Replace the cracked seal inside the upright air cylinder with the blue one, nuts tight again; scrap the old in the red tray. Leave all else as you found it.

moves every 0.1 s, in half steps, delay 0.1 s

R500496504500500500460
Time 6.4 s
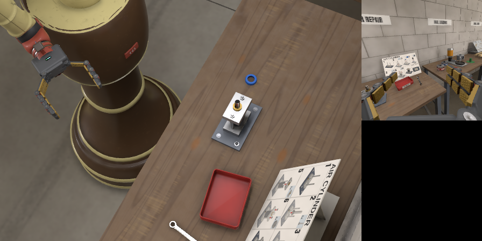C565 R405867429557507418418507443132e355759473

R506498501498498506460
R514498497497494514460
R527500492494490528500
R541504489490484541460
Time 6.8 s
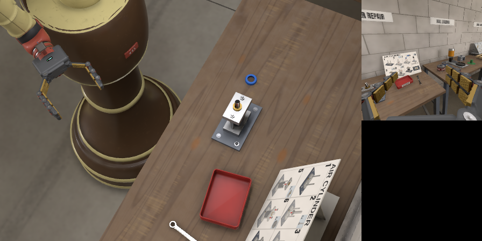C565 R407867428559510420419500441127e357758473

R553504488488478551460
R557504489485474555460
R559504489483470557460
R561506491483468557460
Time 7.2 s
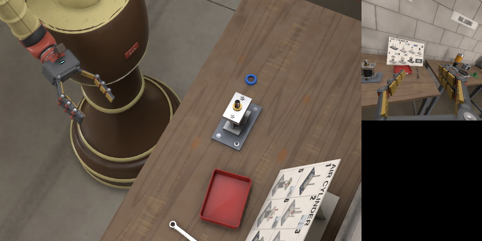C565 R419868425565525428436467431093e371748475

R563504493481466555460
R563504495480464552460
R564506497478460552460
R564506499478458552460
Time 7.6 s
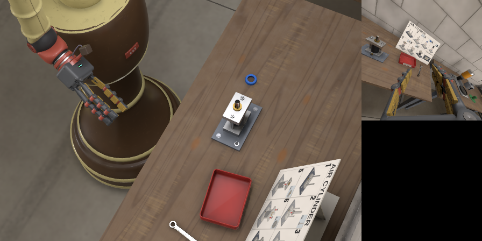C565 R432870423568542440474438426056e387739480

R566504502478456550500
R568504504478454548500
R568504506476450548500
R568506508476448546500
